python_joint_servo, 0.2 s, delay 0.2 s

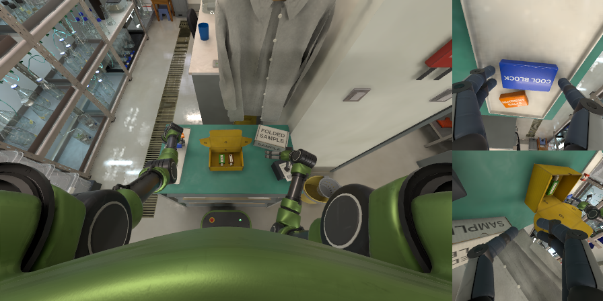R joints 24 -11 109 14 -68 -116, 477 -253 170, 40 65 -65, -34 76 55, 30, tips 0 -24 146, 12 23 147, -12 23 147. L joints 8 27 42 -45 -62 -73, 625 365 28, 18 0 -98, -3 100 0, 103, tips 0 60 146, 12 -60 147, -12 -60 147. Torso joints 841. Base. Head 0 63. Camera 97 0 967, 45 0 -89, 0 -100 0
right.servo_j([0.415, -0.199, 1.898, 0.240, -1.192, -2.021])
right.gripper.move(0.030)
right.move_thumb(0.000, -0.024, 0.146)
right.move_index(0.012, 0.023, 0.147)
right.move_middle(-0.012, 0.023, 0.147)
left.servo_j([0.144, 0.472, 0.732, -0.777, -1.084, -1.279])
left.gripper.move(0.103)
left.move_thumb(0.000, 0.060, 0.146)
left.move_index(0.012, -0.060, 0.147)
left.move_middle(-0.012, -0.060, 0.147)
torso.move(0.841)
base.move(0.000, 0.000, 0.000)
head.move(0.001, 1.101)

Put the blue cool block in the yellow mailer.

right.move_thumb(0.000, -0.024, 0.145)
left.servo_j([0.144, 0.477, 0.720, -0.780, -1.079, -1.274])
left.gripper.move(0.092)
left.move_thumb(0.000, 0.054, 0.146)
left.move_index(0.012, -0.054, 0.147)
left.move_middle(-0.012, -0.052, 0.147)
head.move(0.002, 1.101)
